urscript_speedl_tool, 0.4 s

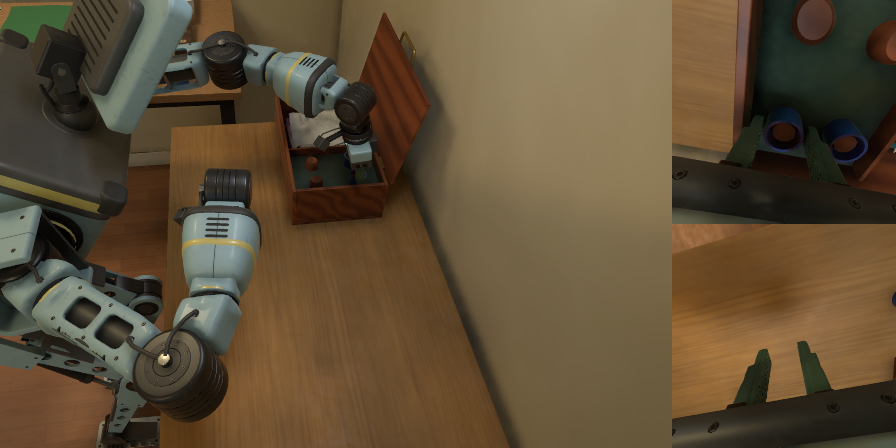R -132 819 610, 0 100 0, -17 0 98, 32. L 114 854 924, 13 99 2, -16 0 99, 46. Base. Camera 959, 5 74 67, 100 -7 0

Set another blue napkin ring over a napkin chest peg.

speedl(in_tool([0.000, 0.000, 0.000, 0.00, 0.00, 0.00]), a=5) # right
rq_move(181) # right
speedl(in_tool([-0.008, 0.001, -0.101, 0.00, 0.00, 0.00]), a=5) # left
rq_move(147) # left
set_base([0.000, 0.000, 0.000])
